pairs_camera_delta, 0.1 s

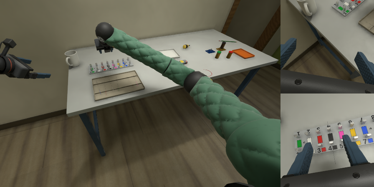R -216 -271 825, -23 10 97, 94 -24 25, 56. L -483 -118 616, 15 -9 99, 82 56 -7, 110. Camera 1350, 0 -71 -70

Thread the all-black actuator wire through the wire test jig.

R: position x=+1 y=-16 z=-19 rotation rx=-0.1 ry=+0.0 rz=+0.0 grip=+4 | L: position x=+0 y=+0 z=+0 rotation rx=+0.0 ry=-0.1 rz=+0.0
